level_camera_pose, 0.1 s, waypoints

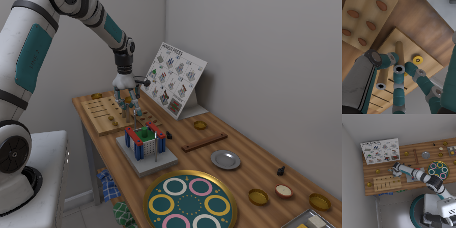R -173 490 943, 0 100 0, -96 0 -27, 15, tips 0 -15 147, 112 -37 130, 9 13 147, -10 13 147, -109 -35 133. Base. Camera 1416, 2 49 87, 100 -3 0
R457622486500600500404500473015t500500500i500500500m500500500r500500500l500500500 B500500500

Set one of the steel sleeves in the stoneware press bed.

R457622486500600500404500472000t500514492i496502504m493490493r506493494l501500501 B500501500
